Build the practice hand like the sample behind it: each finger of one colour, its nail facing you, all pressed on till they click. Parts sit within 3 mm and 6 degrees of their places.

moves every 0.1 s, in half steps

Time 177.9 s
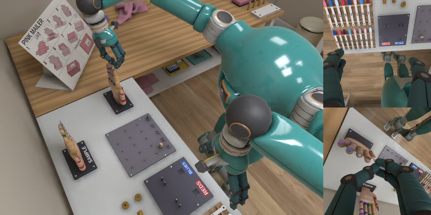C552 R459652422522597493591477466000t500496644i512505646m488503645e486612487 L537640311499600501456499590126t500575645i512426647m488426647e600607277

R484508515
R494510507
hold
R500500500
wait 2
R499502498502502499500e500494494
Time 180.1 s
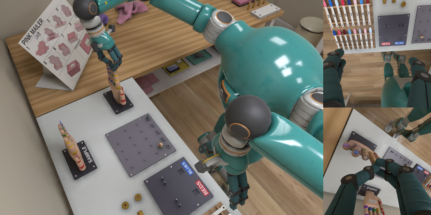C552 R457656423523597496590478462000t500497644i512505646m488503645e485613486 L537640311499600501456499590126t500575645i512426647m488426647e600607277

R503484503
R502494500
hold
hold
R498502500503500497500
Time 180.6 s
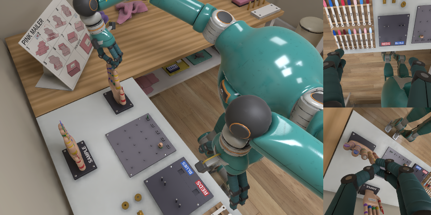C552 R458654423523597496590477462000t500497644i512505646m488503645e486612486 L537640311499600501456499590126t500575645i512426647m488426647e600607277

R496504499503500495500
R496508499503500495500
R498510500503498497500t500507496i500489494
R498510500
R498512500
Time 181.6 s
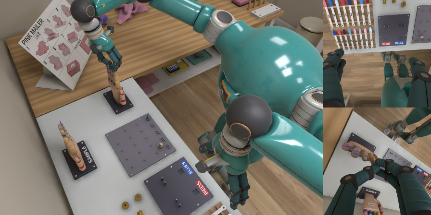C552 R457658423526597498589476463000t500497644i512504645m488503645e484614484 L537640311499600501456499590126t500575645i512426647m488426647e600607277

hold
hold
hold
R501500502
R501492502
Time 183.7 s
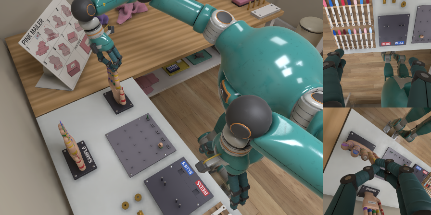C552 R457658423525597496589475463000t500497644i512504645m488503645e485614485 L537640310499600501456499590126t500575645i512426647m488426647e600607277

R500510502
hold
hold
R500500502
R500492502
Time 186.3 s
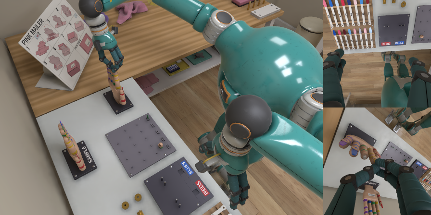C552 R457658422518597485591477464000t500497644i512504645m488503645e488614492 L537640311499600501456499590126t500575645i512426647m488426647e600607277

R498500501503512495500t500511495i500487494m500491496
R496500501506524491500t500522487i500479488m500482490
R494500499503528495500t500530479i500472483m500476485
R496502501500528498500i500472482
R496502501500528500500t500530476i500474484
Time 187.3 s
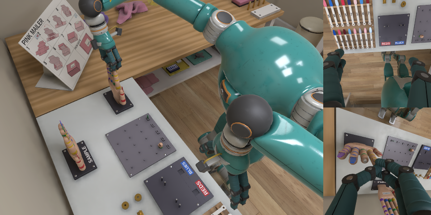C552 R456659423518597481574474438000t500501642i512504645m488497642e489614493 L537640311499600501456499590126t500575645i512426647m488426647e600607277

hold
R495520497
hold
hold
R497510497
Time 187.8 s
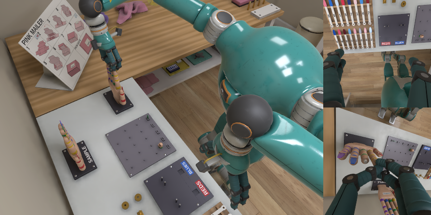C552 R456659423519596481574474438000t500503641i512505645m488496641e489614493 L537640311499600501456499590126t500575645i512426647m488426647e600607277

R497502497
R499498498
R499496498
R499494498
hold
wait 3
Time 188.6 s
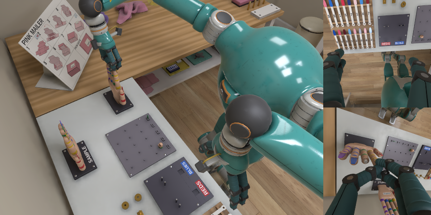C552 R456659423518597482574474437000t500503641i512505645m488495641e489614493 L537640311499600501456499590126t500575645i512426647m488426647e600607277

hold
R499498498t500525480i500473484m500484490
Rt500515489i500482490m500493495
Rt500495500i500499498m500509502
Rt500483504i500509501m500518505
R499500498t500481505i500511502m500518505
R499498498t500481505i500512502
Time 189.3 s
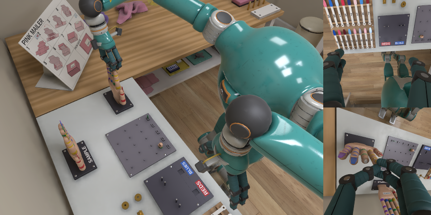C552 R456659423518597482574474437000t500497641i512509645m488500641e489614493 L537640311499600501456499590126t500575645i512426647m488426647e600607277

R500492498t500486504i500511502
R500484498t500497501i500507501
R500478500i500500501
R500474500i500497500
R500476500
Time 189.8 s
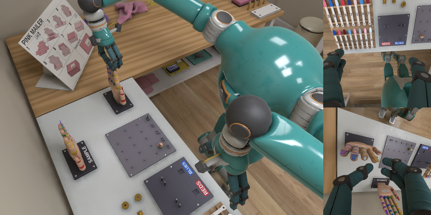C552 R456654423518597481574474438015t500484646i512518647m488515646e489613493 L537640311499600501456499590126t500575645i512426647m488426647e600607277

R500480500
R500488500
hold
hold
R507498489500496502500t500498500i500501500m500502500
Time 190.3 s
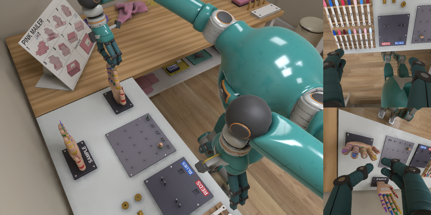C552 R456652423518597481574474438014t500484646i512516647m488515646e489612492 L537640311499600501456499590126t500575645i512426647m488426647e600607277

R518496478500492502500
R530504464499486504500
R541518451497478505500e494496484
R552532439496466507500e489498477
R559540430495456511500
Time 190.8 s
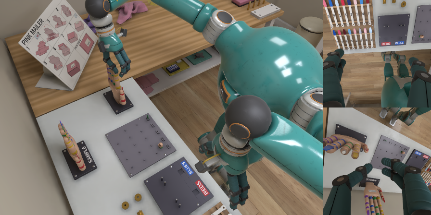C552 R465655412517597483585477453018t500482646i512517647m488517646e487612488 L537640311499600501456499590126t500575645i512426647m488426647e600607277

R560546426495450511500
R561552429495444511500
R559554428495440513500
R559556430495440513500
R558560432495438511500e480518433
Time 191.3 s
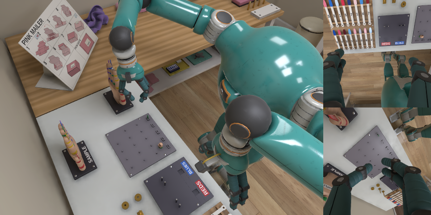C552 R482669392513598486599488504018t500482646i512517647m488517646e481616474 L537640311499600501456499590126t500575645i512426647m488426647e600607277

R556562434495438511500
R553566435497440512500
R553570437498444510500
R550574442498450508500
R542574449496456507500
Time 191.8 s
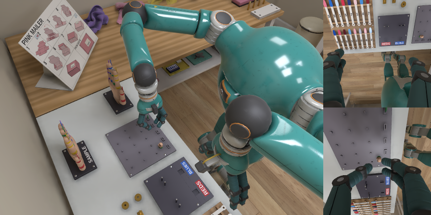C552 R495686376510599490586497552018t500482646i512517647m488517646e477625453 L537640310499600501456499590126t500575645i512426647m488426647e600607277

R530570462499466506500
R520564476499476504500
R511548488500484502500
R505534495
R500516498498498500500
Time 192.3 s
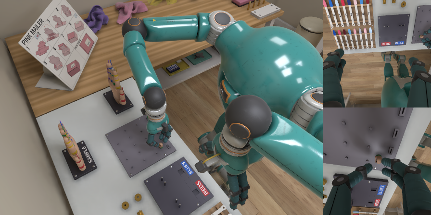C552 R502703368508599491570500572018t500482646i512517647m488517646e477633444 L537640311499600501456499590126t500575645i512426647m488426647e600607277

Re500496500
R500500502
hold
hold
hold
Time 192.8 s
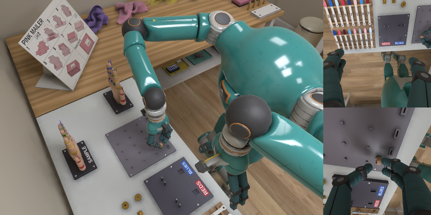C552 R502704368509599491569501572018t500482646i512517647m488517646e477633444 L537640311499600501456499590126t500575645i512426647m488426647e600607277

R500512500501498502500
R500526500
R500528500
R500524500
R500514500
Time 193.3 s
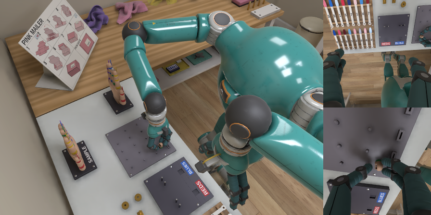C552 R502710368508599492569501573018t500482646i512517647m488517646e477636443 L537640311499600501456499590126t500575645i512426647m488426647e600607277

hold
R500500500
hold
Rt500505500i500495500m500496500
Rt500506500i500494500m500495500
Ri500494500
Rt500506500i500494500m500495500
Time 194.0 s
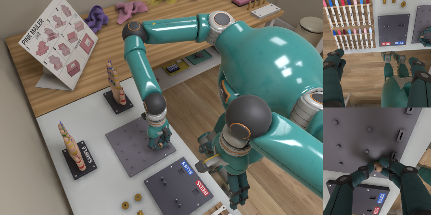C552 R502710368508599491569501573010t500486646i512513647m488514647e477636443 L537640311499600501456499590126t500575645i512426647m488426647e600607277

Rt500502499i500498499m500499500
Rt500516492i500488494m500489495
Rt500529483i500477488m500478489
Rt500536475i500470483m500471484
R500498500t500534476i500473484m500471483
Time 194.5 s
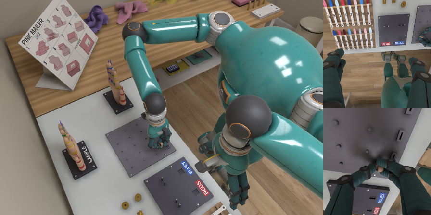C552 R502709369508599492569501572002t500491644i512507645m488512646e477636443 L537640311499600501456499590126t500575645i512426647m488426647e600607277

R500486500i500476487m500470483
R498472501500496500500t500532478m500469483
R488456514500482502500m500469482
R479446528499466504500
R467434541498450508500
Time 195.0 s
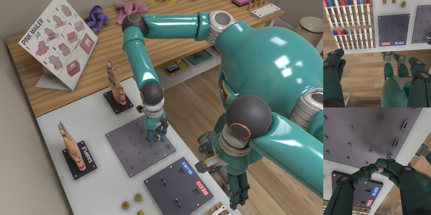C552 R498699373506599492554503584001t500491644i512507645m488513646e477631448 L537640310499600501456499590126t500575645i512426647m488426647e600607277

R460430552500436510500
R460432552501426511500
R463436550502422509500
R463442548504424509500e508466549
R464446547504424509500
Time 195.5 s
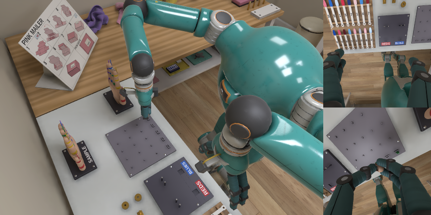C552 R487681387500600495488505599001t500491644i512507645m488513646e478622462 L537640311499600501456499590126t500575645i512426647m488426647e600607277

R464448545504422509500
R466452545506422508500m500468482
R466452543506422508500
R466454543506422508500
R464454545509422506500
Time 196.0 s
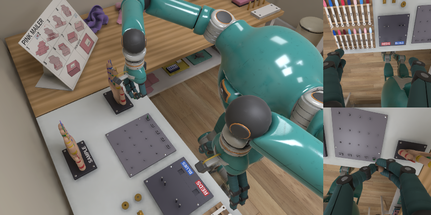C552 R478668399494600498424497565001t500491644i512507645m488513646e480617474 L537640311499600501456499590126t500575645i512426647m488426647e600606277

R464454547509424506500
R463454548509424506500m500468481e516482535
R461454550511422505500e516480533
R458454553513422505500
R455452557511424505500
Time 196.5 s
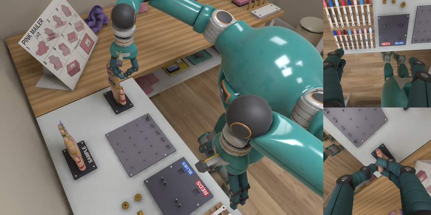C552 R467655413488599501401488499001t500491644i512507645m488513646e485613483 L537640310499600501456499590126t500575645i512426647m488426647e600607277

R451460562514426503500
R449464565514428503500
R454488559512442503500
R463512548510458502500t500531479i500477487m500467480
R479524528506474501500
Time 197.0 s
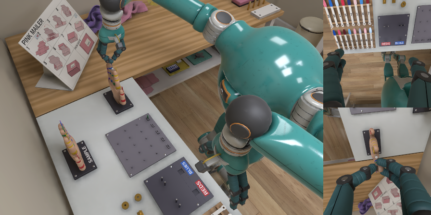C552 R455651429484599504416488448001t500491644i512507645m488513646e489614493 L537640311499600501456499590126t500575645i512426647m488426647e600607277

R492526508504486501500
R500518500502494500500
hold
hold
R502504499500498502500
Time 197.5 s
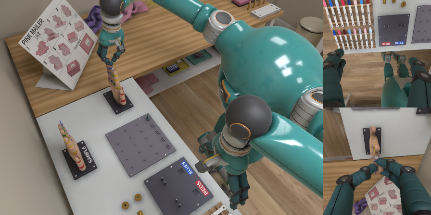C552 R455654429483598504418488444001t500491644i512507645m488513646e489615494 L537640311499600501456499590126t500575645i512426647m488426647e600607277

R502506499499496506500
R502508499500494508500
R504510499500492508500
R504514499
R500516500500498502500
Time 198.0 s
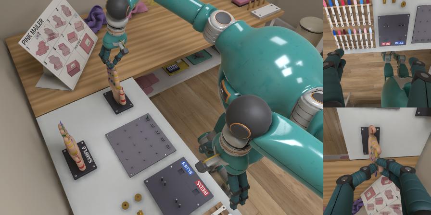C552 R455657429477597503422484440001t500491644i512507645m488513646e490615497 L537640311499600501456499590126t500575645i512426647m488426647e600607277

R498514500t500531480i500478488m500466479
R500512500
R500510500
R500510500
hold
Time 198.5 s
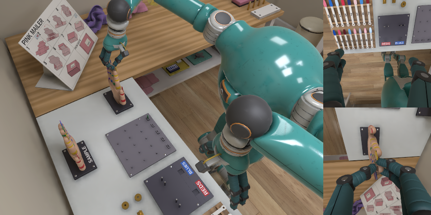C552 R455659428477597502422483440001t500491644i512507645m488512646e490616497 L537640311499600501456499590126t500575645i512426647m488426647e600607277

hold
R500508502
R497508503
R497508503
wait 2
R498508501
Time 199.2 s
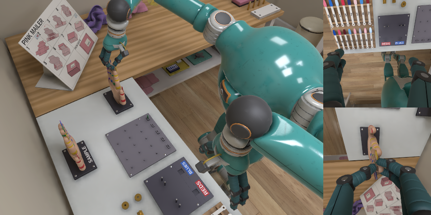C552 R455659429477597502422483440001t500491644i512507645m488512646e490616497 L537640310499600501456499590126t500575645i512426647m488426647e600607277

R496508499m500466478
hold
hold
R499508498
R499508496
hold
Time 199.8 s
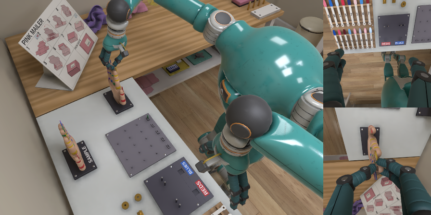C552 R455659428477597502422483440001t500491644i512507645m488512646e490616497 L537640311499600501456499590126t500575645i512426647m488426647e600607277

hold
R502508499500500500500
hold
R502506499
hold
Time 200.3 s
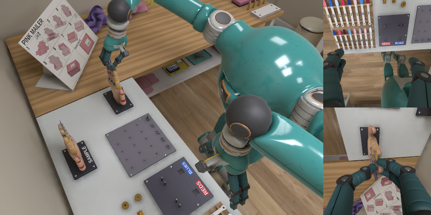C552 R455659428476597503422483440001t500491644i512507645m488512646e490616497 L537640311499600501456499590126t500575645i512426647m488426647e600607277

hold
R502506499
R504506501
Ri500479489m500465477
hold
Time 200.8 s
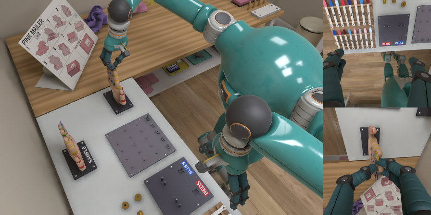C552 R456659428476597502422482440001t500491644i512507645m488512646e490616497 L537640310499600501456499590126t500575645i512426647m488426647e600607277

hold
R499506504
hold
R499506504
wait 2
R495506505
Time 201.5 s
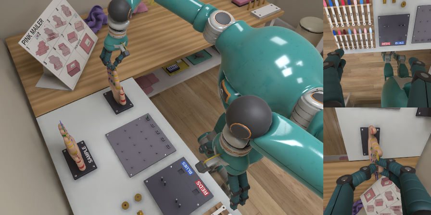C552 R456659429476597502422482440001t500491644i512507645m488512646e490616498 L537640310499600501456499590126t500575645i512426647m488426647e600607277

R492506506
hold
hold
hold
R496508501
R494508500t500530481
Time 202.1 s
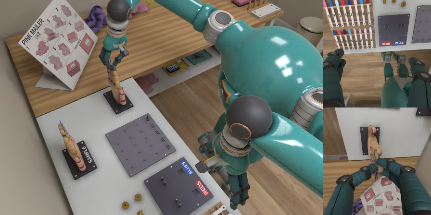C552 R455659429477597502422482440001t500491644i512507645m488512646e490616498 L537640310499600501456499590126t500575645i512426647m488426647e600607277

hold
hold
R495508497
R495508495
hold
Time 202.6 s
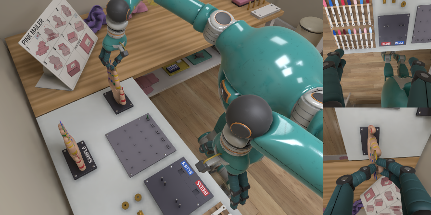C552 R455659428477597502422483440001t500491644i512506645m488512646e490616497 L537640311499600501456499590126t500575645i512426647m488426647e600607277

hold
R497508495
R500508494
hold
hold
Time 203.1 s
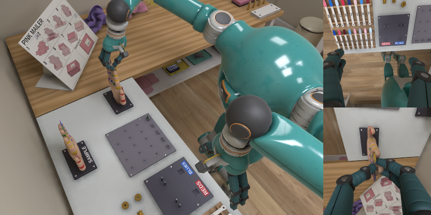C552 R455659428477597502422483440001t500491644i512506645m488512646e490616496 L537640310499600501456499590126t500575645i512426647m488426647e600607277

hold
Ri500480490m500465476
hold
hold
R502506500
R504506499
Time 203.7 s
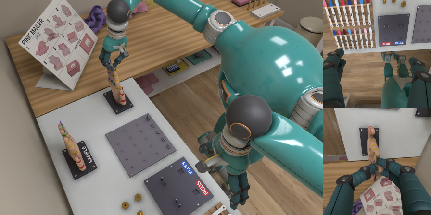C552 R455659427477597502422483440001t500491644i512506645m488512645e490616496 L537640310499600501456499590126t500575645i512426647m488426647e600607277

hold
hold
R504506501
R505506503
hold
R506506501
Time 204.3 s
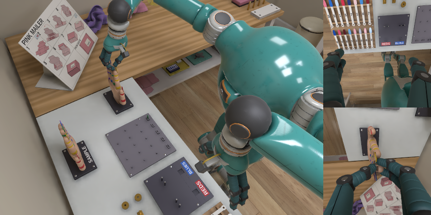C552 R455659428476597502422482440002t500491644i512507646m488512645e490616497 L537640310499600501456499590126t500575645i512426647m488426647e600607277

hold
hold
R505506503i500478488
R505506505
R505506505
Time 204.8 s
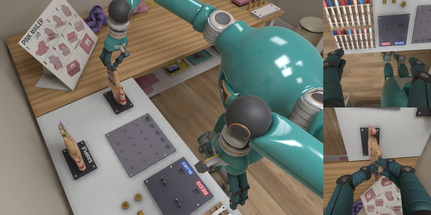C552 R456659428476597502422482440001t500491644i512507646m488512645e490616497 L537640310499600501456499590126t500575645i512426647m488426647e600607277

hold
hold
R501504504
R500504506
R500504506
hold
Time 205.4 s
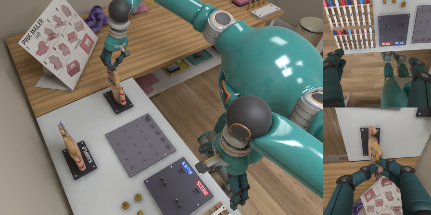C552 R456659428476597502422482440001t500491644i512507646m488512645e491616498 L537640310499600501456499590126t500575645i512426647m488426647e600607277

hold
R498504508
R496504507e502496500
Re502496500
hold
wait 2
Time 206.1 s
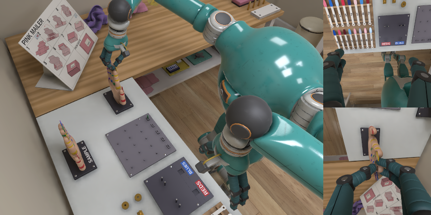C552 R456659428477597502422482440001t500491644i512507646m488512645e491616498 L537640310499600501456499590126t500575645i512426647m488426647e600607277

R496496509
R496486507
R497478503
R497476497
R497484497
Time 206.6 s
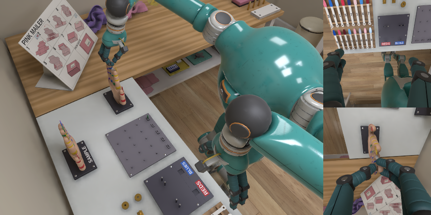C552 R455655429477597502422483440001t500491644i512506646m488512645e491615497 L537640311499600501456499590126t500575645i512426647m488426647e600607277

hold
hold
hold
R500502498499500498500
R501504496495500495500
R500506498492502490500
